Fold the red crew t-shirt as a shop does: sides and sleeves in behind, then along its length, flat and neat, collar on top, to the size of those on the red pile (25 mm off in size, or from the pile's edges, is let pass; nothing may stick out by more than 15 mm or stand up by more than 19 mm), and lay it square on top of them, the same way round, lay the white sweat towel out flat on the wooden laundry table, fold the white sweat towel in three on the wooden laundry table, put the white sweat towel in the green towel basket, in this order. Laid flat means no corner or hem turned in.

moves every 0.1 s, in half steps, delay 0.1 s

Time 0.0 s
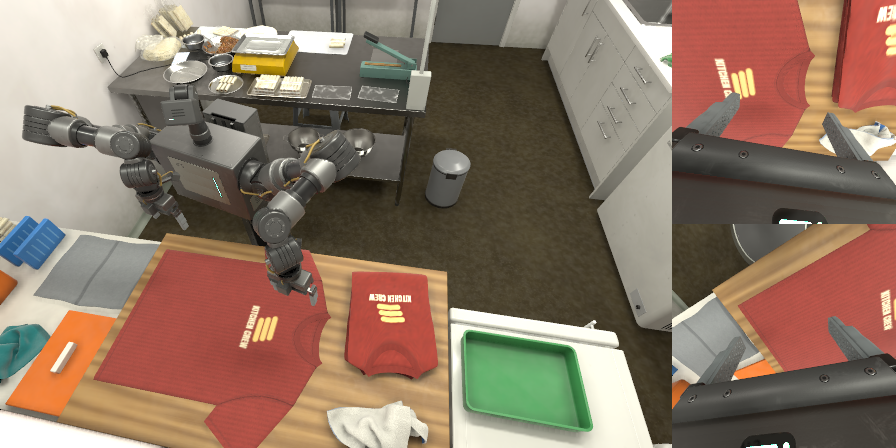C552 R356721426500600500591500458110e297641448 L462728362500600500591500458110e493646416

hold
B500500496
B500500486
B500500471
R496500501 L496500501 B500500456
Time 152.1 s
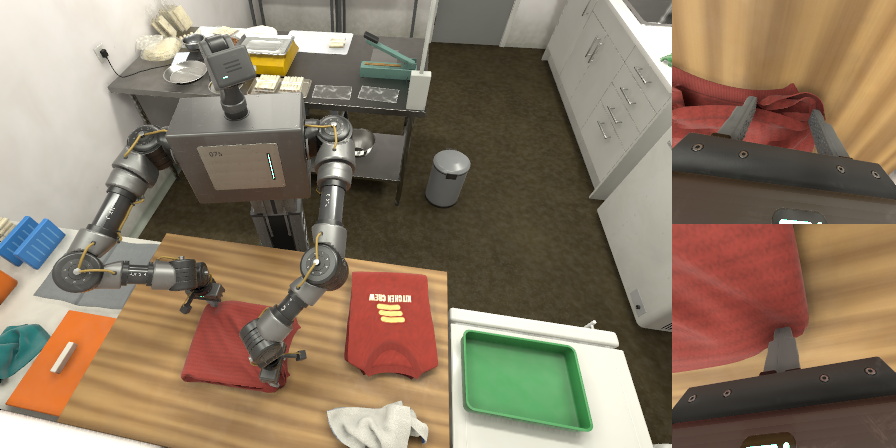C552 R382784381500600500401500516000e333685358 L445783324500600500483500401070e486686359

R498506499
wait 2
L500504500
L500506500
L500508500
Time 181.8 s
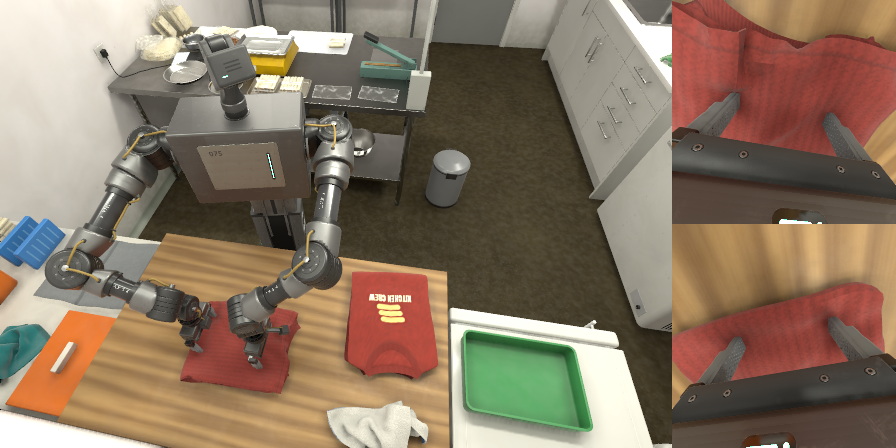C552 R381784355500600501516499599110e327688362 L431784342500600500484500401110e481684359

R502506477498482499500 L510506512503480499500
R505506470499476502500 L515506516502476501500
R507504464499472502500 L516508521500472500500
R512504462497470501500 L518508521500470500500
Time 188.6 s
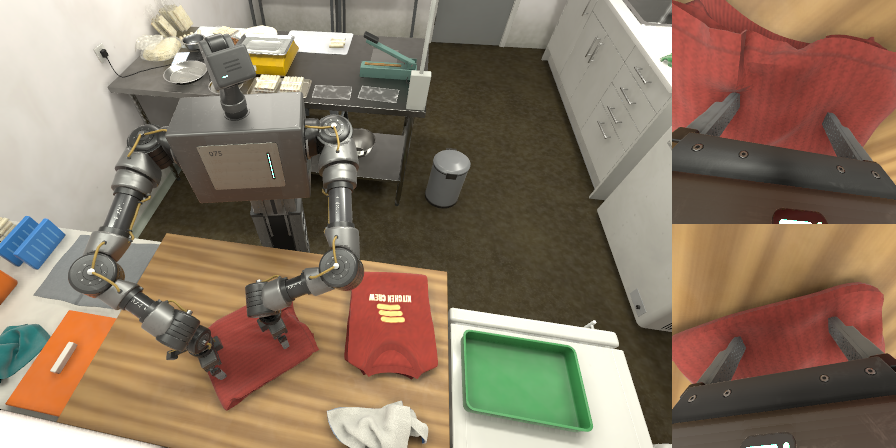C552 R395784333500600500446500584110e347683355 L441784356500600500554499416110e496692361

R544506467498468499500 L514508520502468501500
R551506465498466499500 L515506523500466500500
R555506467498464499500 L515506523503464499500
R558504468498464499500 L516508521503464499500
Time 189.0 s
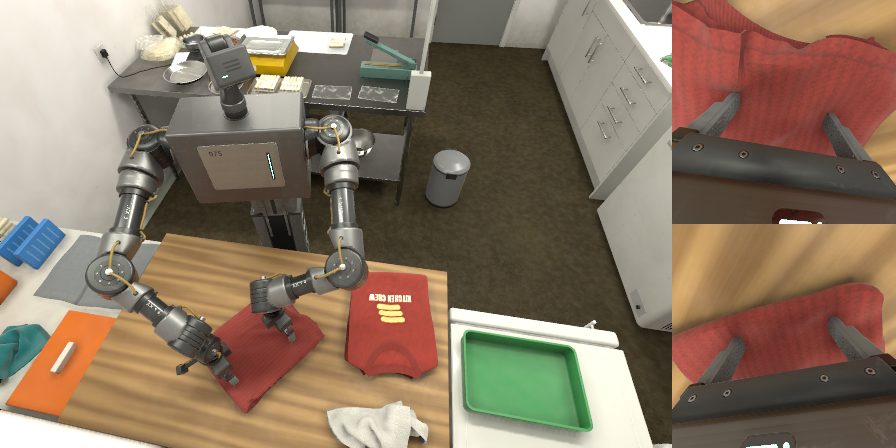C552 R403784327499600500430499571110e358682353 L443784360500600499570500429110e500694362

R560506471499464497500 L514508520503464499500
R561506471499464497500 L514506520500464500500
R563506474498464499500 L513506517500464500500
R568506478498464499500 L514508516503464499500
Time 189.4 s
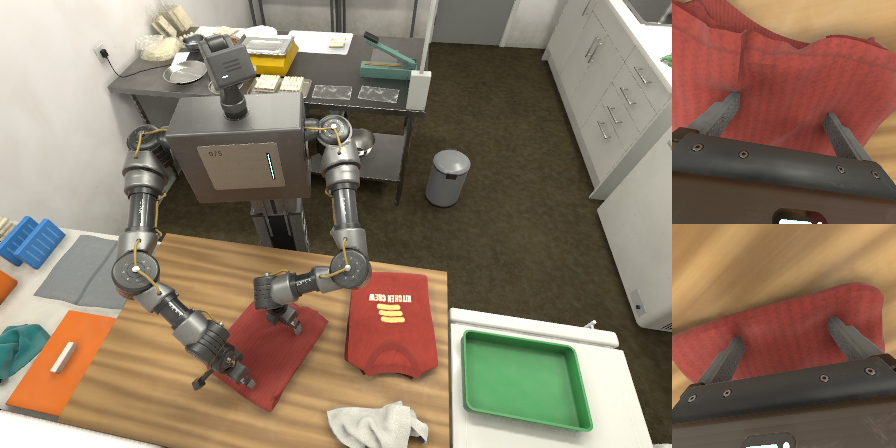C552 R414784321500600500415500552110e372682354 L446784363500600499585500448110e502697363

R569506480498466499500 L514508516503464499500
R566506481499468497500 L512506513503466499500
R559506483499470497500 L511506510500470500500
R551508489498474499500 L510506508500476500500
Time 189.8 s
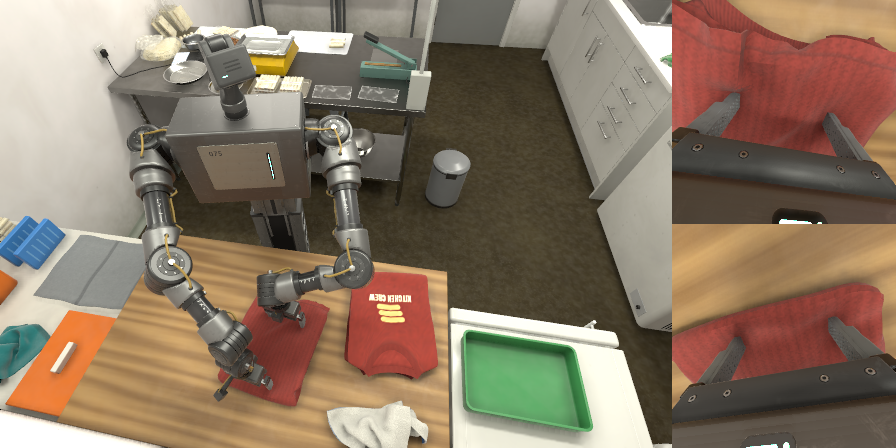C552 R427783318500600500405500532110e389683357 L447784366500600500595500469110e505699365

R544508490498478499500 L510506508500478500500
R536506494501484498500 L508508507503482499500
R527508495501488498500 L505508504503486499500
R518508496499492497500 L504506501
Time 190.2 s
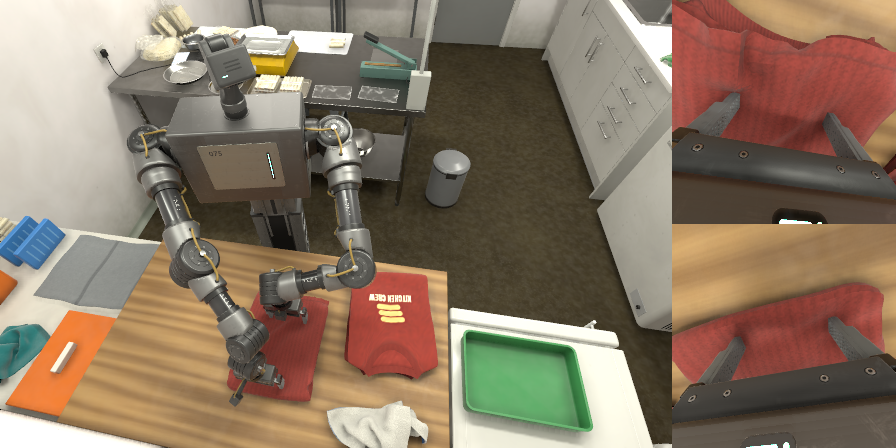C552 R434783317500600500402500519110e403686364 L449784367500600500598500482110e506700365

hold
hold
hold
hold
hold
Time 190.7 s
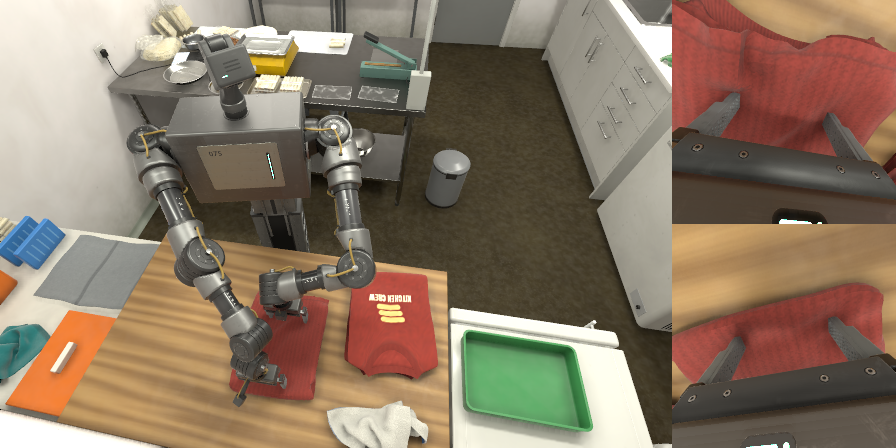C552 R435784316500600499401500517110e406687366 L449784367500600500599500483110e506700365

hold
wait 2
B499500500
B498500500
B497500500
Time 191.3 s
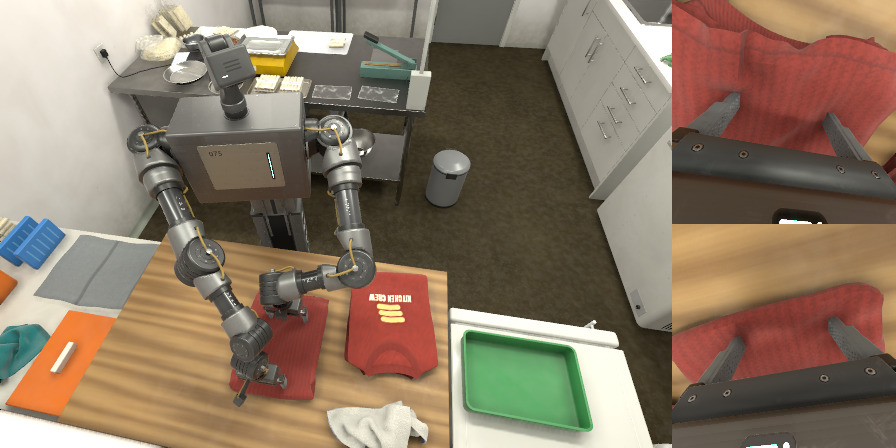C552 R435784317500600499401500517110e406687366 L449784367500600500599500483110e506700366

B496500500
B496500500
B495500500
B495500500
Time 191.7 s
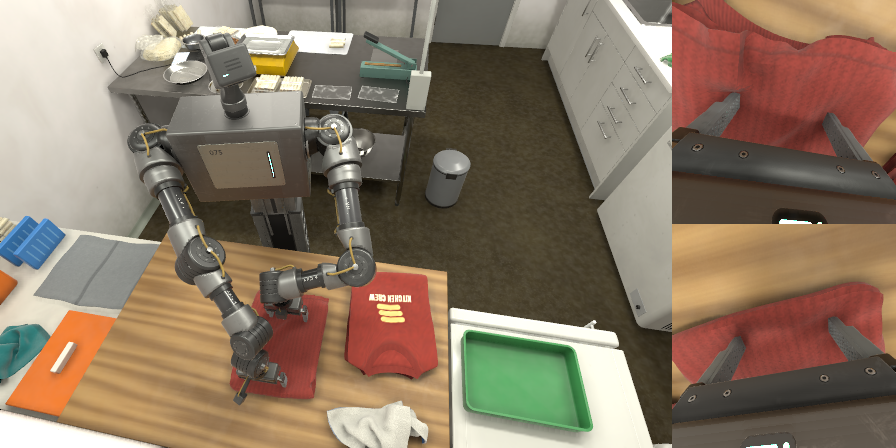C552 R435784318500600499401500516110e406687367 L449784369500600500599500484110e506700367

B494500500
B494500500
B493500500
B492500500
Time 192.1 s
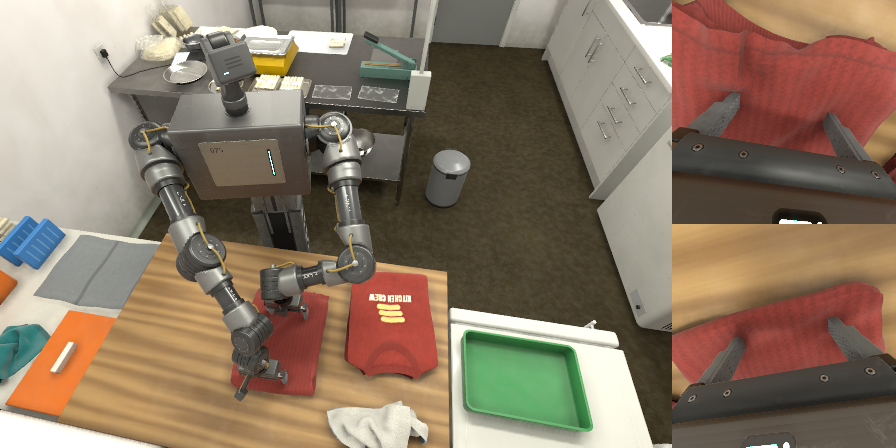C552 R435784320500600499401500516110e406687369 L449784371500600500599500484110e506700369

B491500500
B491500500
B491500500
B491500500
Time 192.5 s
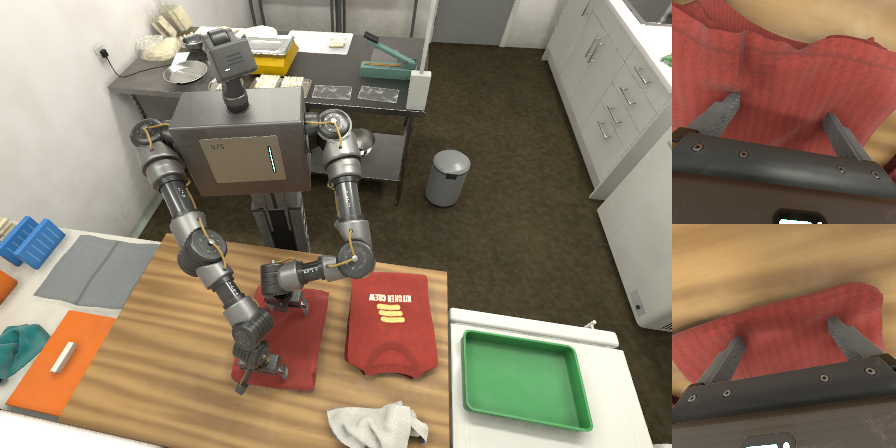C552 R435784324500600499401500516110e406687373 L449784375500600500599500484110e506700373

B491500500
B490500500
B489500500
B489500500
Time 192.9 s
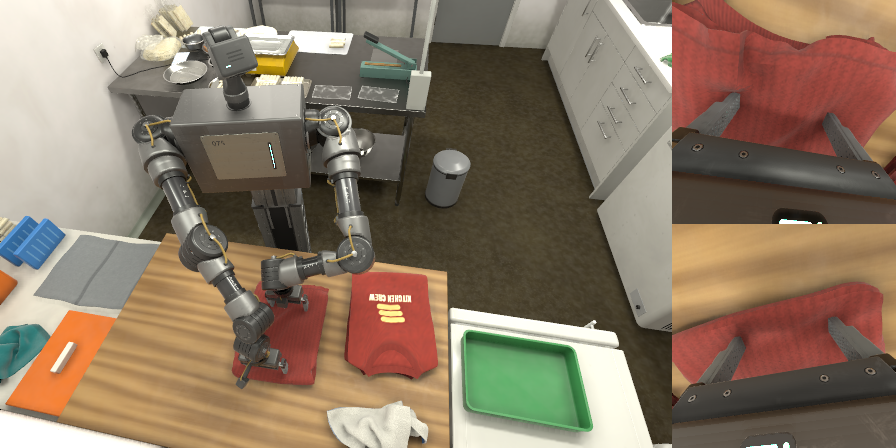C552 R435784328500600499401500516110e405687377 L449784379500600500599500484110e506700377

B489500500
B489500500
B489500500
B489500500
